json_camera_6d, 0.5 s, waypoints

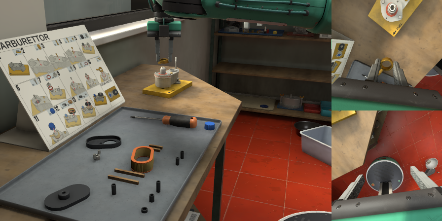R 335 -329 1327, -1 94 34, 60 -27 75, 110. L -6 -179 1187, -1 94 34, 100 2 -2, 30. Base. Camera 404, 1 -94 -34
{"right": {"position": [0.335, -0.329, 1.327], "rotation": [-0.798, -0.212, 0.564, 0.602, -0.272, 0.750], "gripper": 0.110}, "left": {"position": [-0.006, -0.179, 1.187], "rotation": [0.027, -0.343, 0.939, 1.000, 0.016, -0.023], "gripper": 0.030}, "base": [0.000, 0.000, 0.000]}

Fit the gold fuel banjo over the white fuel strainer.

{"right": {"position": [0.335, -0.330, 1.327], "rotation": [-0.799, -0.213, 0.563, 0.601, -0.276, 0.750], "gripper": 0.110}, "left": {"position": [-0.010, -0.209, 1.296], "rotation": [0.072, -0.343, 0.936, 0.997, 0.033, -0.065], "gripper": 0.001}, "base": [0.000, 0.000, 0.000]}
